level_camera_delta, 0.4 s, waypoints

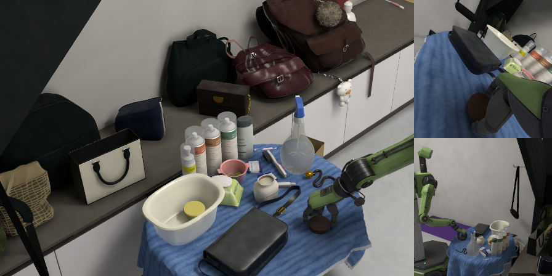R 279 1342 1336, 0 100 0, -99 0 16, 38, tips 15 10 125, 13 84 125, 6 44 69, -10 40 61. Camera 1363, -3 60 80, 100 5 0

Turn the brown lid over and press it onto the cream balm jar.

R500465500501500501485t502536492i505465492m500500497r500501497
